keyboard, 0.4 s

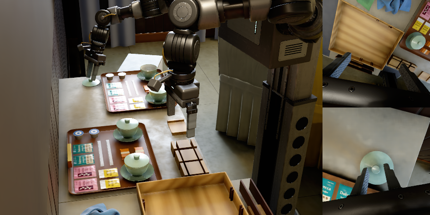R -339 911 1934, -25 94 -23, -65 1 76, 34. L 50 604 1003, 0 100 0, -39 0 92, 110. Base. Camera 949, 0 49 87, 100 0 0

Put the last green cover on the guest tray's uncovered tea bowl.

R> a1 f4 s1
